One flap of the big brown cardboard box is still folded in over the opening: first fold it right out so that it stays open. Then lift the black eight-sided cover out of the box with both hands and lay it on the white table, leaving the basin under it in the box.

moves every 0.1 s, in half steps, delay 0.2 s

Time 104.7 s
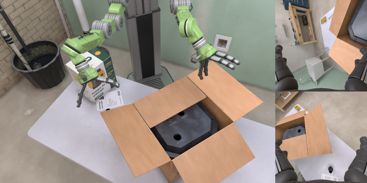C551 R437698402536579450408521467126t518399627i518602629m482602628r482399629e435674504 L577686417553562442458579546126t518601627i518399629m482399629r482601629e547662530

R501534504e501532498 L503532505e499534496
R501528504e501530498 L501528504e499530496
R503528505e501530496 L500530506e499530498
R503530505e501532496 L500532506e499530498
R503532505e501532498 L503534505e499532496
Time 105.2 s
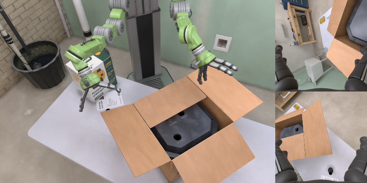C551 R437706401536579450408521467126t518399627i518602629m482602628r482399629e435683504 L577694417553562442458579546126t518601627i518399629m482399629r482601629e547671530

R501530502e501530498 L503530505e499530496
R501530502e499530496 L503530505e501530496
R501530504e499532496 L501530504e501530496
R501528504e501532496 L501530504e501530496
R501530504e501530496 L501530504e501532496
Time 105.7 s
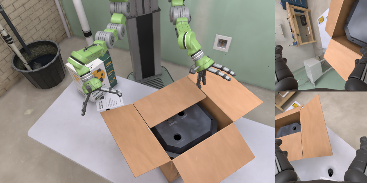C551 R437715401536579450408521467126t518399627i518602629m482602628r482399629e435691504 L577703417553562442458579546126t518601627i518399629m482399629r482601629e547679530

R503528503e501528496 L501530504e501530496
R503528503e501528496 L503530505e501528496
R503526505e501528496 L503528505e501528496
R501522504e501524498 L503524505e501526496
R501516504e499518496 L501516504e501520496
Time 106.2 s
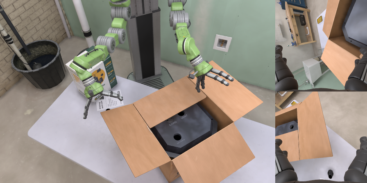C551 R438723401536579450408521467126t518399627i518602629m482602628r482399629e435699504 L577711417553562442458579546126t518601627i518399629m482399629r482601629e547688529

R501508504e499512496 L501508504e501512496
Re501504496 Le499502498
Re501500496 Le501500496
hold
hold
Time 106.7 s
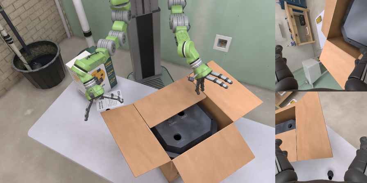C551 R437726401536579450408521467126t518399627i518602629m482602628r482399629e435702503 L577714417553562442458579546126t518601627i518399629m482399629r482601629e547690529

hold
L504524499498498499500
L508548494
L509568490
L510568488
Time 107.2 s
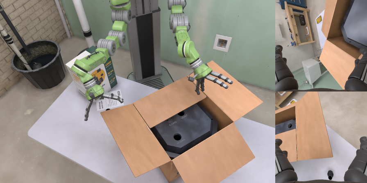C551 R437726402536579450408521467126t518399627i518602629m482602628r482399629e435702503 L577717416554561442458579545126t518601627i518399629m482399629r482601629e547693529

L509572490
L509564492
L506554495
L504544499
L499526510
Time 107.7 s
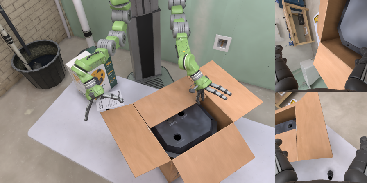C551 R437726401536579450408521467126t518399627i518602629m482602628r482399629e435703503 L580735412554561442458579545126t518601627i518399629m482399629r482601629e548700526

L494508519
L492488519
L496474513r500503497
L497456512t500502499r500506495
L496442513
